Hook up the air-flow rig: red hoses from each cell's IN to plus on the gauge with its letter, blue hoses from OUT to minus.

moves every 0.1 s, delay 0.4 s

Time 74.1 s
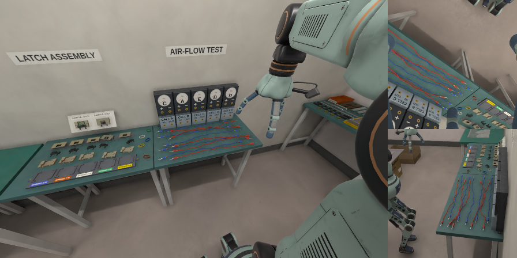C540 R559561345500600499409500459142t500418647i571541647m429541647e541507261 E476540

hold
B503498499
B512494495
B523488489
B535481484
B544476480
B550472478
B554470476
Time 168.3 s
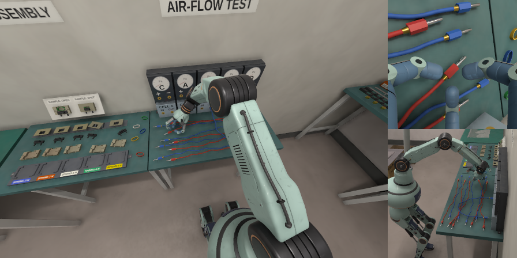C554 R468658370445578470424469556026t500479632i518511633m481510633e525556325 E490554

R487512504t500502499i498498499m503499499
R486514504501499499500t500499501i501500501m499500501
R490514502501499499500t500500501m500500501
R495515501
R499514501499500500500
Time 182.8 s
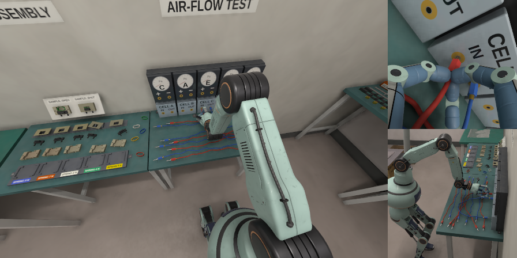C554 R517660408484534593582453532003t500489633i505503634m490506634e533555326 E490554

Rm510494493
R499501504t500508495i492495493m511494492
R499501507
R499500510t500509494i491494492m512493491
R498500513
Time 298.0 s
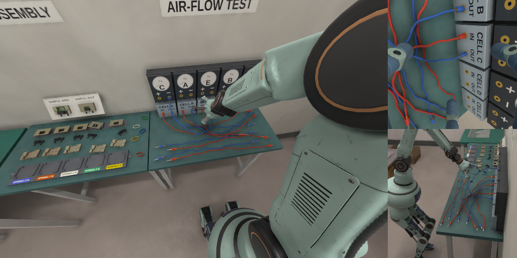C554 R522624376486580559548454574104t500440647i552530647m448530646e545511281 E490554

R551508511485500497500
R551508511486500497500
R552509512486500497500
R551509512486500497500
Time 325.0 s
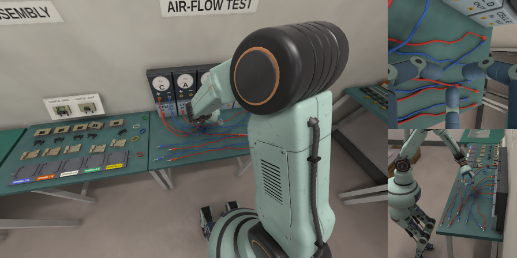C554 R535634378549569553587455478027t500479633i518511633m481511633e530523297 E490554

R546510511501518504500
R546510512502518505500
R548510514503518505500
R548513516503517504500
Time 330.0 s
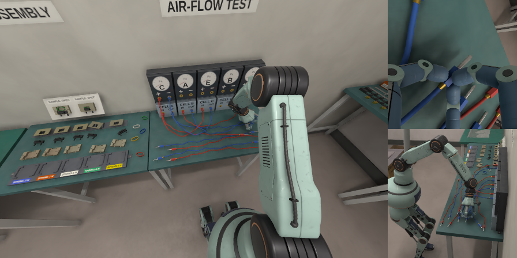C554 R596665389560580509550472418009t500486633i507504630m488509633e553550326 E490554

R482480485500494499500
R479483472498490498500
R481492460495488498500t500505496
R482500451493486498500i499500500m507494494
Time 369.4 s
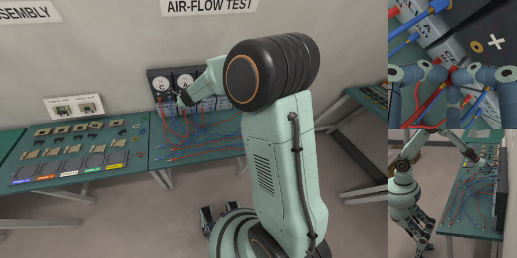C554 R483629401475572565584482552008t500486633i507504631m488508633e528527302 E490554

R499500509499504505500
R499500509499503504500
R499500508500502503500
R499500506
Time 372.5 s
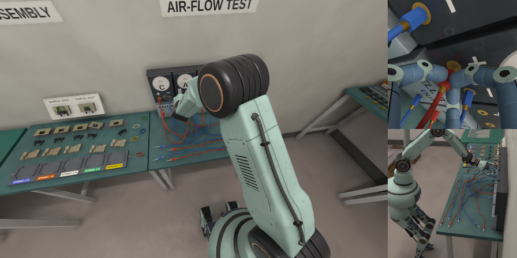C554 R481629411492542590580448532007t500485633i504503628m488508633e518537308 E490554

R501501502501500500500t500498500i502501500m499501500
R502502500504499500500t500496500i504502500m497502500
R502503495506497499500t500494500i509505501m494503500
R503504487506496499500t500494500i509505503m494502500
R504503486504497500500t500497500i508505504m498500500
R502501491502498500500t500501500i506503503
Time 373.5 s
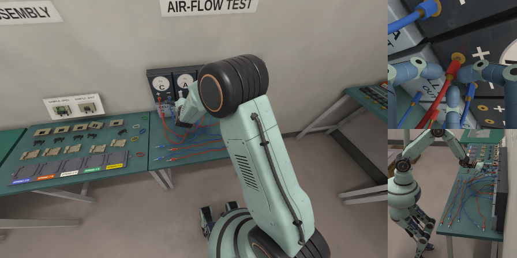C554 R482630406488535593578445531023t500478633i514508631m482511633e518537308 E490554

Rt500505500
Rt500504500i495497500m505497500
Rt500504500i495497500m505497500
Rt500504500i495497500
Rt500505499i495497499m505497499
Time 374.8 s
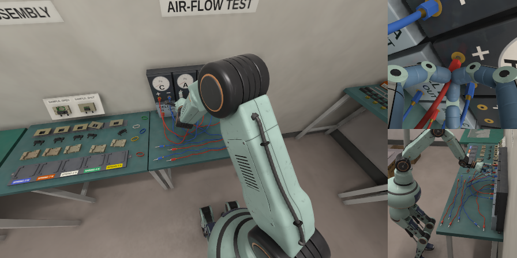C554 R482630406488534593577445531002t500490633i505503631m491506633e518537308 E490554

Rt500523479i478488476m529482465
R500500503i479488476
R499500505
R499499508
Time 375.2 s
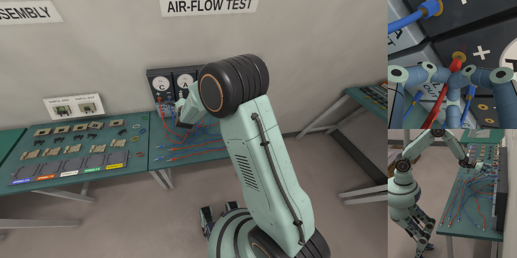C554 R482630406488535593577445531000t500490633i501500628m492506634e518537308 E490554

R498499512
R498499515
R497499518
R497499521
R498501518
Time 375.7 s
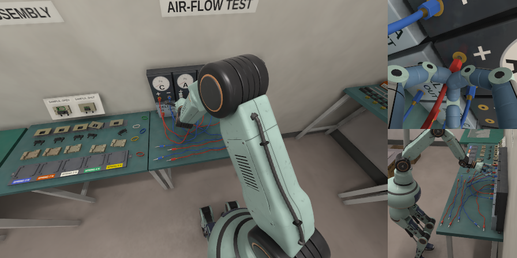C554 R482630407488535593577445531000t500490633i501500628m491506634e518537309 E490554

R498500519
hold
Ri480489479
hold
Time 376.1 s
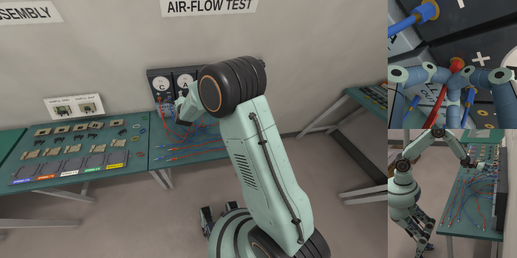C554 R482630410488535593577445531000t500490633i500500626m491507634e518538310 E490554

hold
R499500514t500522482i481489482m528482469
R499500510t500519485i485491486m525484475
R500500506t500516489i488494491m521487481
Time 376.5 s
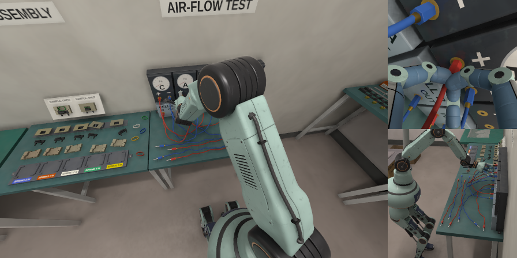C554 R481630411488536593577445532000t500490632i500500626m491506633e518539311 E490554

R501500503t500513492i492496495m517489486
R501500499t500510494i495498498m513491489
R502501496t500509494i497499499m511492491
R502501495t500507495i499500500m509493493
hold
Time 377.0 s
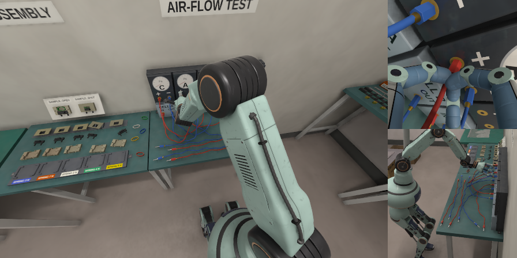C554 R482630409487535593577445531000t500490633i500500627m492506634e518538309 E490554

R501501496t500503496i502502500m504495495
R501501497t500495498i510506501m495500497
Rt500489500i515509502m489503499
Rt500489501i514509502m487504500
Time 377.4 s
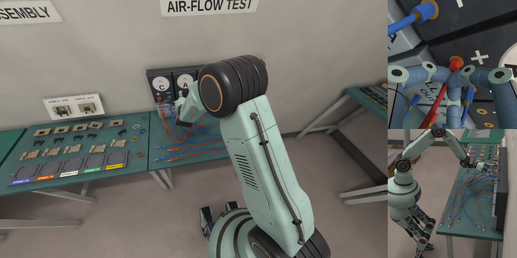C554 R482630408487534593578445531000t500490634i501500629m493507634e518537308 E490554

Rt500492500m490504501
Rt500497499m496502500
Rt500500499
hold
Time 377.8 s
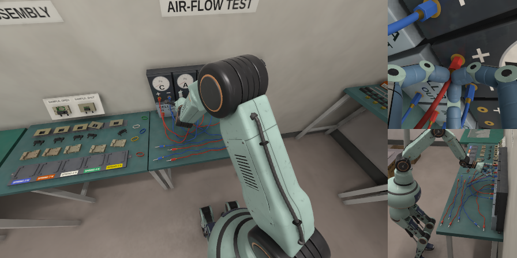C554 R482630407488535593577445531009t500486633i509505631m490507631e518537308 E490554

hold
hold
R500498498
R501496497
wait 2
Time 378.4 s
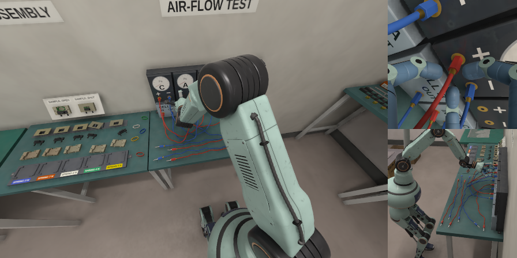C554 R482630407488534593577445531027t500479633i519511633m481511632e518537308 E490554

hold
R500491496501500501500
R501480492
R504471485501500502500
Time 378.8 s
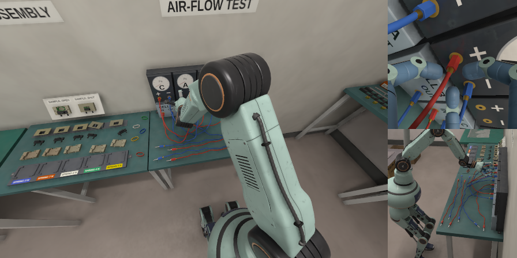C554 R483629406487534593577445531027t500479633i519511633m481511632e518536308 E490554

R507469478500502502500
R517480468497505501500
R527495461494507500500
R534503461492509499500
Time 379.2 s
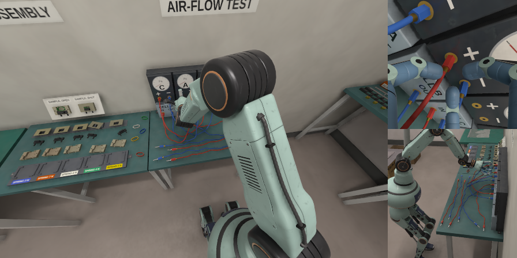C554 R483625405487533593578445530027t500479633i519511633m481511632e520533305 E490554

R538507463491511499500
R541510469491513500500
R545511476492515500500
R548512484492517500500
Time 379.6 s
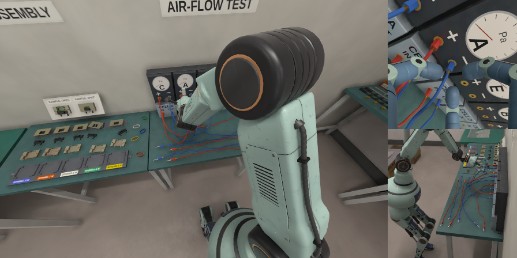C554 R490617392492537593581448528027t500479633i519511633m481511632e525522295 E490554

R547512489493519500500
R544511493494519500500
R543511495495519501500
R541510497495519502500
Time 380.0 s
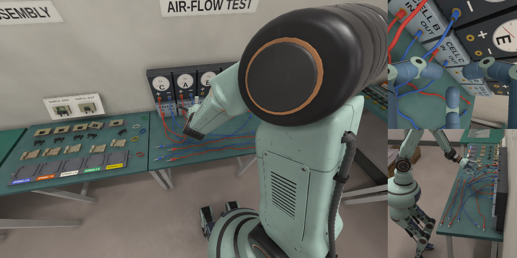C554 R508621378508548587585451519027t500479633i519511633m481511632e530517288 E490554

R541510498495520502500
R538510500496519502500
R537510501497519503500
R537510501498518503500
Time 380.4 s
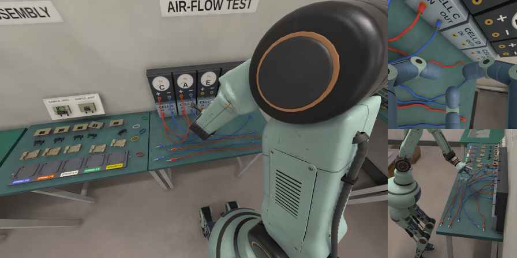C554 R527626374529556578588453500027t500479633i519511633m481511632e533516288 E490554

R537509501498518503500
R537509501498519504500
R535509501498519504500
R536509501499519504500
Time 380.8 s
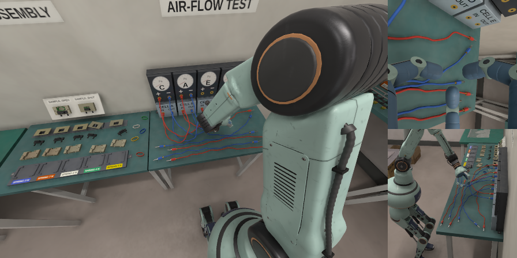C554 R545630373547562564587457478027t500479633i519511633m481511632e535518292 E490554

R537509501500518504500
R537509501500518504500
R538509501500518504500
R538509500500518504500
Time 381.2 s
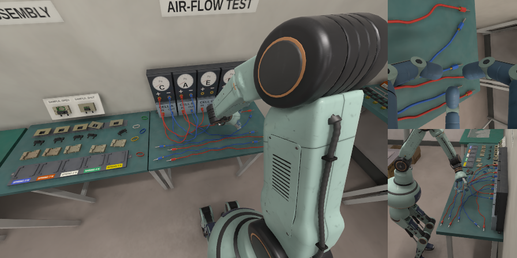C554 R561634374558566547581461456027t500479633i519511633m481511632e538521298 E490554

R539510499501518504500
R540510499501518504500
R542510498502518505500
R543513495502518505500
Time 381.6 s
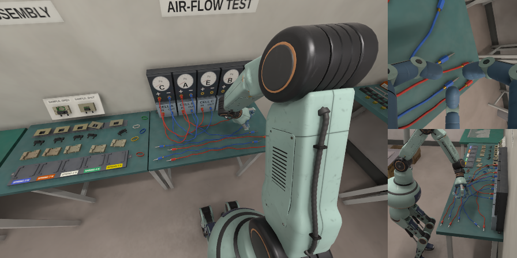C554 R577638374564570530568466436027t500479633i519511633m481511632e543524303 E490554

R541516493501517504500
R533524493499515503500
R522530496498510503500
R512529498497506502500
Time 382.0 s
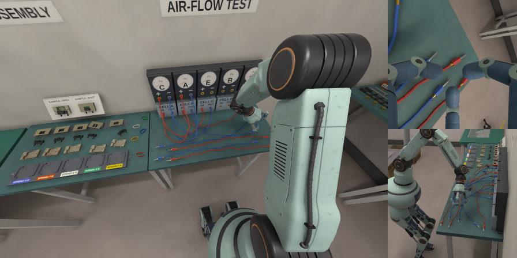C554 R595643373565575514551471419027t500479633i519511633m481511632e551529309 E490554

R506522500497503501500
R502512500
hold
R500500500
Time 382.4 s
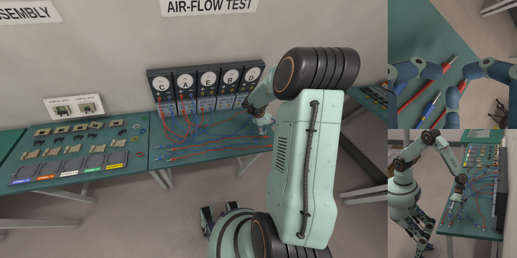C554 R610653370562579499534473410027t500479633i519511633m481511632e559537316 E490554

hold
R500501499500499500500t500501500
R502504495501497499500t500503498i497498498m503498498
R505508491501494499500t500501500i499500500m500500501
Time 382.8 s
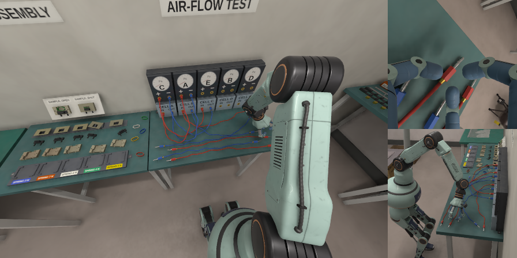C554 R611659370561579495531471410027t500479633i519511633m481511632e561542320 E490554

R506511489501491500500t500502499i497498499m502498499
R506514490501489501500t500502499i496498498m503498498
R503515493501492501500t500503499
R501514496500496501500t500500501i500500501m501500500
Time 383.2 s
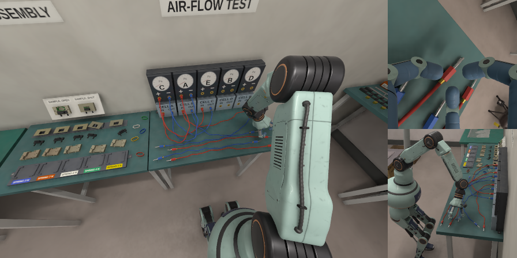C554 R612660369562579497533471410026t500480632i519511632m482511632e561541319 E490554

R501512499499499500500i502501502m499501502
R501510500499500500500t500498501
R500506500
Rt500504501i496498501m503498501
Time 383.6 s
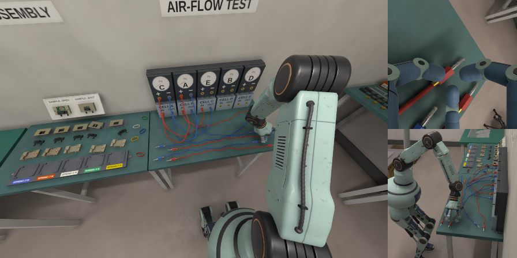C554 R614665365561579506545472415019t500482631i515509630m485509630e563541319 E490554

hold
Rt500504501
R501504499t500505500i495497499m503496500
Rt500500499i495497500m499498500
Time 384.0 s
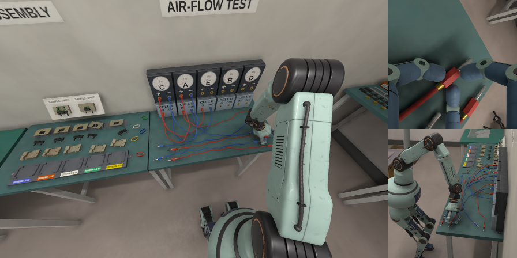C554 R614669365561579506546472416020t500482632i516510632m485510631e564543321 E490554

Rt500499500
Rt500501499i498499499m501497499
Rt500504498i496498497m504497497
Rt500505498
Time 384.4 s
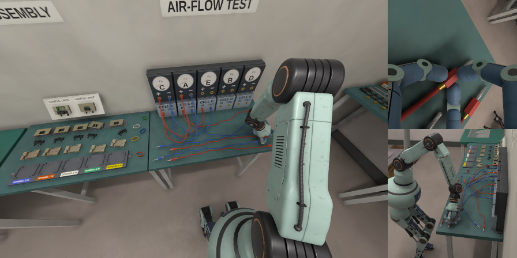C554 R614669365560579507546472416014t500485633i512507633m487510633e564543321 E490554

hold
Rm504496497
hold
Ri499499500
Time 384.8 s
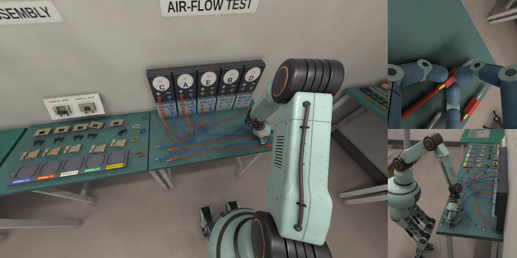C554 R614669365561579506546472416011t500486632i510506632m488509632e564544321 E490554

R501500499
R501497499
R501491500
R500488500t500502499i501500502m503495498
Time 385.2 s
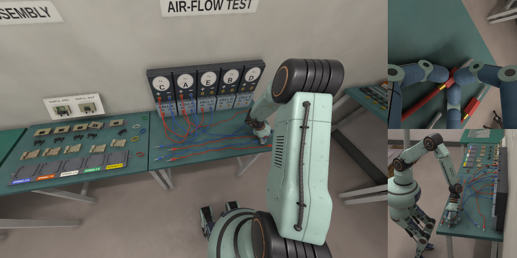C554 R614669365560579506546472416010t500486632i509505630m488509632e564544321 E490554

R500492500m503495497
hold
Ri500501500
hold
